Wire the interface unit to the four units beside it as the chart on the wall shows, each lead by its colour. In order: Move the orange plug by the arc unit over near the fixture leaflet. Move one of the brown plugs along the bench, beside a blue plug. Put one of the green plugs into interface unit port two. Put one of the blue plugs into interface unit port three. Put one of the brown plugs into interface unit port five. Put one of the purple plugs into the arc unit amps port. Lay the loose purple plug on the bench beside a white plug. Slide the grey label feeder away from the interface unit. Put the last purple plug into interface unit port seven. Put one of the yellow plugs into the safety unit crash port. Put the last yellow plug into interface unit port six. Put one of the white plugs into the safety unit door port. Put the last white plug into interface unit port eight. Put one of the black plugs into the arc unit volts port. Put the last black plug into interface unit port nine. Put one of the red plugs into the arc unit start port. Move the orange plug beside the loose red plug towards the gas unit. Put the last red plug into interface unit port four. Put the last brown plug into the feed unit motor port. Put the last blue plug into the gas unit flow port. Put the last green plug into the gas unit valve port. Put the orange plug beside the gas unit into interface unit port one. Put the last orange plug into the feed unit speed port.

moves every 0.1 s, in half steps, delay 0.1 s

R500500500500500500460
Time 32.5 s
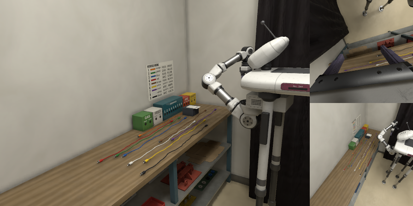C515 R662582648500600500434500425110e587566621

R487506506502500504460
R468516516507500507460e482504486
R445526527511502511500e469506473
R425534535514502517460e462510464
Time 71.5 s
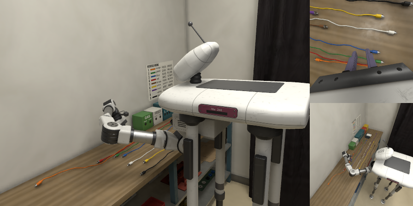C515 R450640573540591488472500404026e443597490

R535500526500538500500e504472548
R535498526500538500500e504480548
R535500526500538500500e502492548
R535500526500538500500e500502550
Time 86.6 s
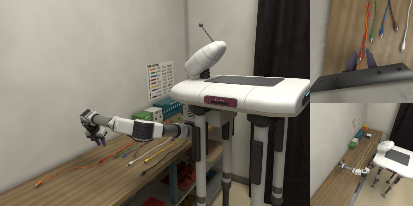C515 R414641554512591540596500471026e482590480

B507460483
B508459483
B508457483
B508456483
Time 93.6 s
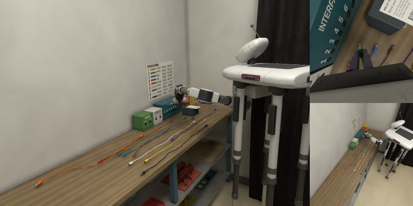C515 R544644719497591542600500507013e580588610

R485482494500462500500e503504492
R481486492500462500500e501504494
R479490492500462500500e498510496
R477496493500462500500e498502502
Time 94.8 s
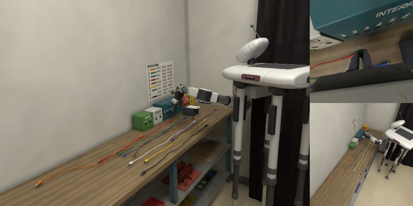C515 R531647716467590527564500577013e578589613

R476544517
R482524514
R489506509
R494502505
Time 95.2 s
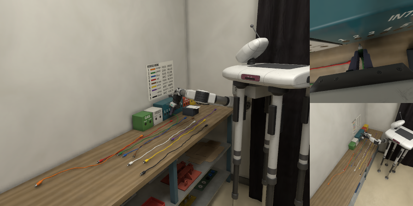C515 R526654720466591526561500579013e575592618

hold
hold
hold
R498498502
R494496505
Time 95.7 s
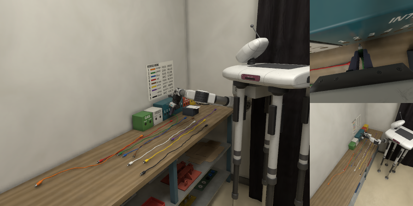C515 R526654720466590526561500579013e574592619

R493496507498500500500
R493498507
R493500507
R491500507
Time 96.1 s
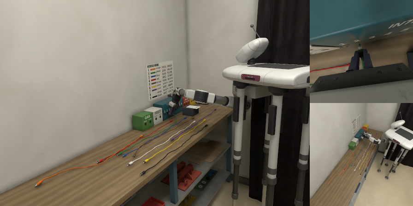C515 R525654721466591525561501579013e574592621

R491500507
R491500509
R489500511
R487500512
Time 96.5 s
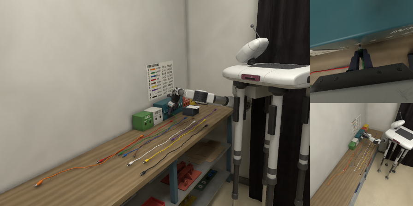C515 R523654722467591525561501579013e573593622

R485500514
R485500514
R500502500500500500500
R500500502502500502500
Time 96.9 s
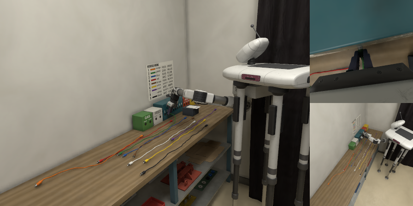C515 R522654723468592524561501579013e572593624

hold
hold
hold
hold
R500500502502502502500
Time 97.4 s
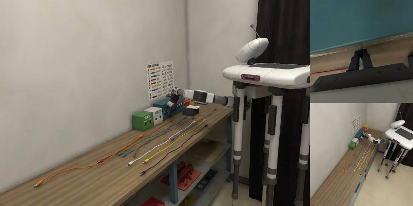C515 R522654723467591524561501579013e572593624

hold
R502498500
R504498500
hold
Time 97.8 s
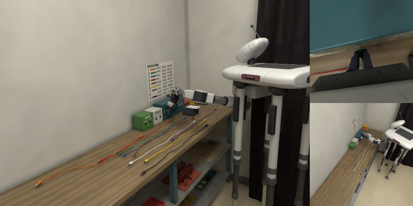C515 R522654723466591525562501579013e573593623

hold
R500498500500500500500
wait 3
R502500500500500500514
R500500500500500500513
hold
hold
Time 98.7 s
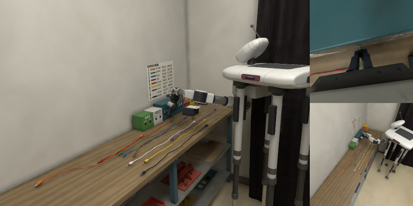C515 R522654723466591525561501579017e573593623

hold
hold
R504490498
R511468493
R519452490500506500500
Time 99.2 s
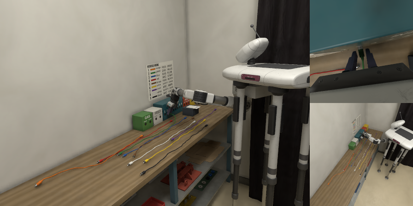C515 R522653723466591525562501579026e573593623

R525456489500518500500
R525466489500528500500
R527476491500536500500
R529482491500538498500
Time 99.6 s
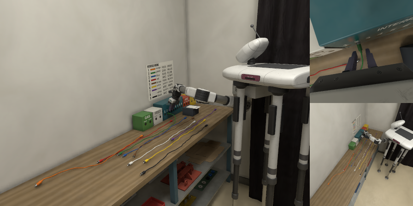C515 R527644721469591529570501571026e575590618

R531488490500538498500
R531492492500538500500
R529494493500538500500
R529496493500538498500
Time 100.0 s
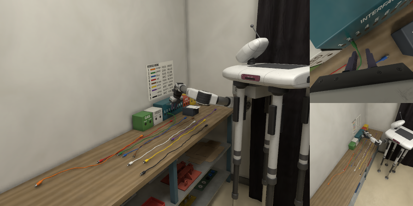C515 R533641719479591536587501549026e577593612

R529498493500538498500
R529498493502538500500
R529500493500538500500
R529500493500538500500
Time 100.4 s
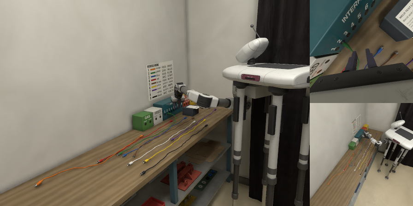C515 R539640717490591541597501522026e577598608

R528502495500538500500
R528504495500536498500
R529506493500536498500
R529508493500538500500
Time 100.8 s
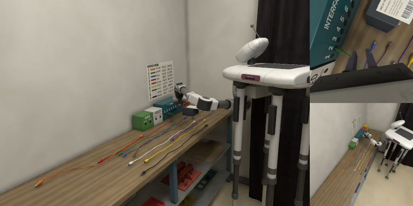C515 R546641716502591542600500495026e577603607

R531510492500538500500
R530514495500538500500
R526520495500538498500
R520526496500536500500
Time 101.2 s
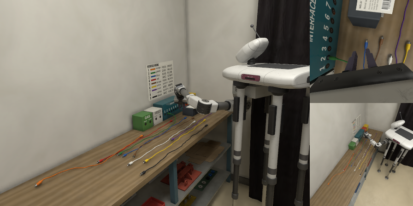C515 R553643714515591540593501464026e575609608

R514530496500528500500
R508528499500520500500
R502524500
R500518500
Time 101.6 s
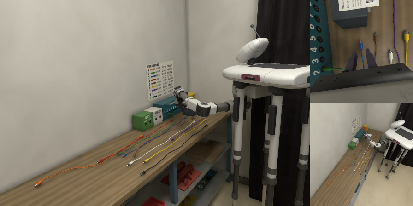C515 R555649713522591536585501448026e574613609

R500510498
hold
hold
hold
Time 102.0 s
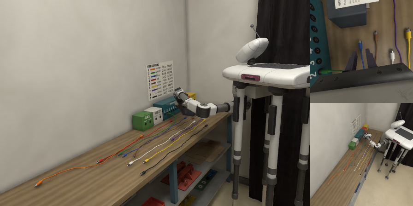C515 R555651713522591536585500447026e574614609

R503512512500504500500
R508524521500508500500
R511540529498510500500
R513548527498512500500
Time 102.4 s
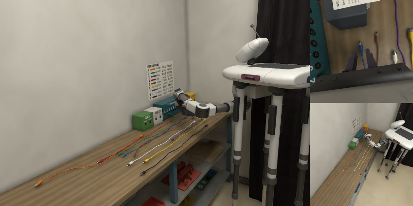C515 R556655716523591535583500444026e573616610

R510548519
R505540509
R500528504
R500518500
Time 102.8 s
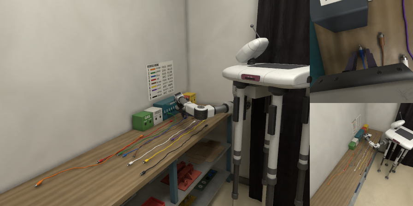C515 R558664720525591533580500440026e572620614

R500510500
R500506500
hold
hold
R500504500500502500474
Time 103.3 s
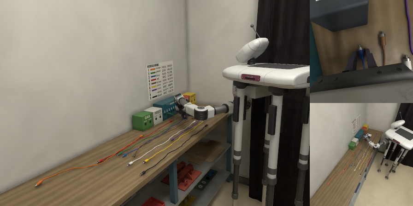C515 R558666720525591534580500440026e572621614

hold
hold
hold
hold
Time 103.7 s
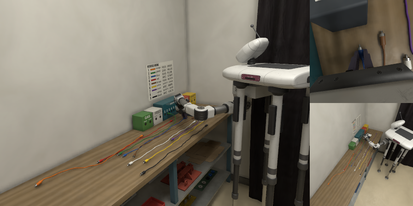C515 R558666720525591534580500440013e572621614

hold
R498490502
R496468502500498500500
R496452504500490500500
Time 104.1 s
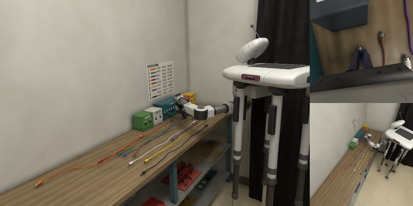C515 R558664720525591533580500440013e572621614

R496452502500478500500
R494460503500468500500
R494466503500462500500
R494466503500462500500
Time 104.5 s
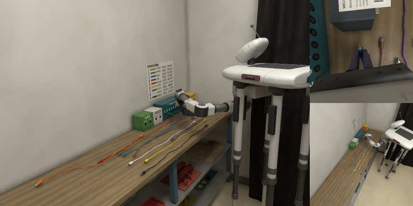C515 R557655720519591537589500455013e572615613

R492468503502462500500
R490470503502462500500
R490472503500462500500
R488474501500462500500
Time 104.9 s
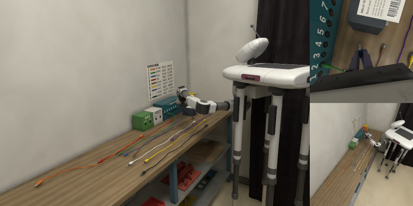C515 R555648721507591542598500482013e574609610

R486474502500462500500
R484476502500462500500
R480480502500462500500
R478486501500462500500
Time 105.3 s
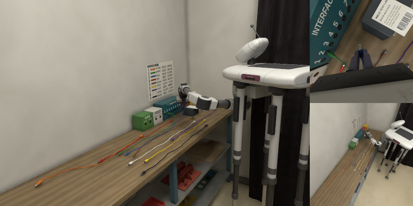C515 R552643721496591542599500510013e576601609

R474490501500462500500
R472494501500462500500
R472498501500462500500
R472500501500462502500
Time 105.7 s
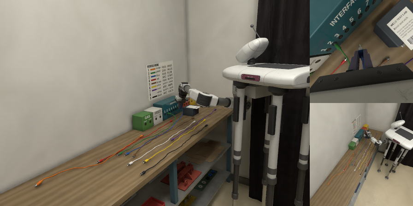C515 R546641722484591539593500538013e577595610

R470504501500462502500
R470510503500462500500
R470514505500462500500
R474520505500462500500
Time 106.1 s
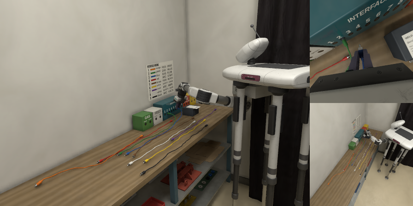C515 R540643722474591533578500562013e577590614

R477528507500462500500e485514526
R477538511500472500500e479534525
R476550517500486500500e479536525
R478544517
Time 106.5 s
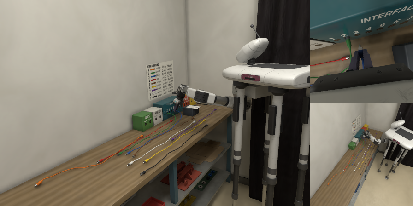C515 R535650724467591526562500578013e574592619

R482524514
R487508510
hold
R498500502
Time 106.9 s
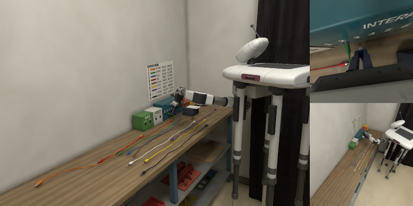C515 R531654727467591526562500579013e572596623

hold
hold
hold
hold
hold
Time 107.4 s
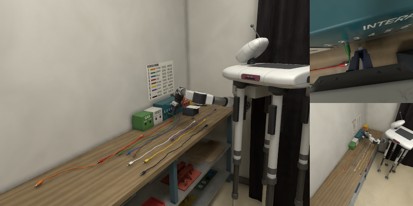C515 R531654727467591526562500579013e572596623

R496498502
R493498505
R491498505
R491498505498500502500
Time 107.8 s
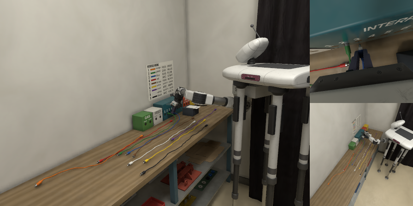C515 R531654728467591526562500579013e571596624

R491500507
R491500509
R491500507
R491500507
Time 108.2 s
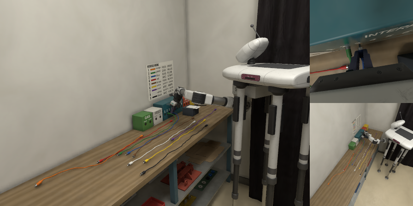C515 R529654729466591525562501579013e571596626

R489500509
R487500510
R485500512
R483500514
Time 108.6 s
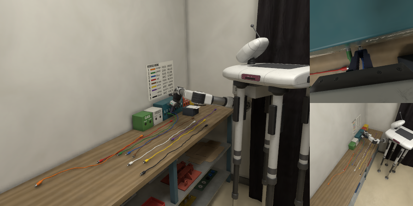C515 R527654730467591525562501579013e570596628

R485500512
R498500500502500502500
hold
hold
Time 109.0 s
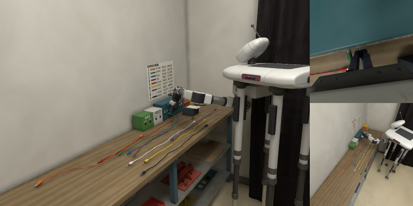C515 R527654730467591524562501579013e570596628

hold
hold
hold
R500500500502500502500
R502500498
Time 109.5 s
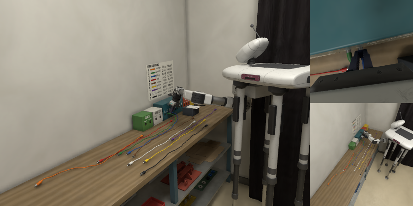C515 R527654730467591525562501579013e570596628

hold
hold
R502500498500500500515
R502500498500500500513
hold
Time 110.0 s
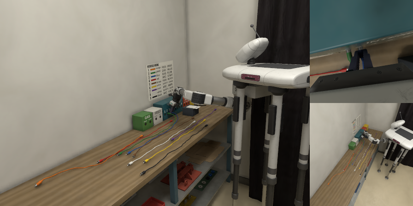C515 R527654730466590526562501578013e570596627

hold
hold
hold
R502496500
R507478495
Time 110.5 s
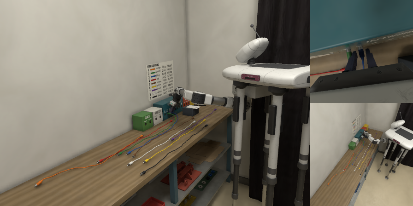C515 R527654730466590526562501578026e570596627

R513456490
R522450485500512500500
R530458484500528498500
R532470482500536498500
